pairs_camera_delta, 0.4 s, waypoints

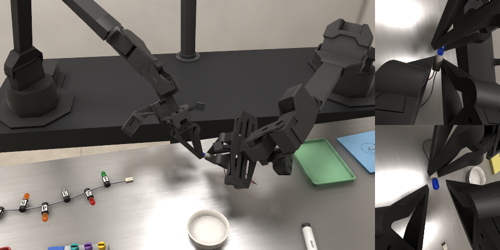R 19 60 748, 46 88 15, 17 8 -98, 30. L 53 68 752, -56 24 79, 19 -89 40, 12. Camera 559, 1 -79 -61

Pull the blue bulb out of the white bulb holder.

R: position x=+2 y=+1 z=-1 rotation rx=-0.2 ry=+0.4 rz=-0.2 | L: position x=+0 y=+0 z=+0 grip=-10
